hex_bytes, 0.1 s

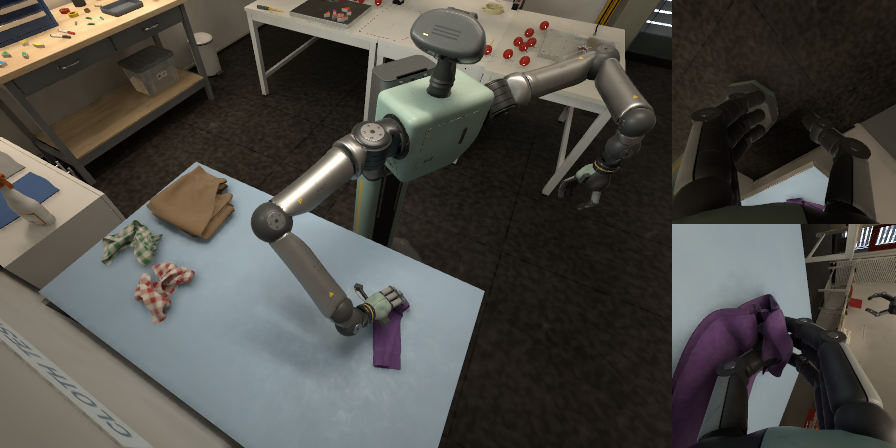R 201 979 431, 70 50 51, 40 -87 29, 5, tips 0 -11 145, 23 4 146, 0 12 149, -23 3 146. L 830 829 731, 0 100 0, 27 0 -96, 43, tips 0 31 145, 23 -30 146, 0 -30 147, -23 -30 147. Base. Camera 1824, 0 80 60, 100 0 0

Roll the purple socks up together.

8037FA7FC8C580C813FFF8007EE80B80081280780081880880081A804800800800800800800A67800800800800800800800800800800800800800800800
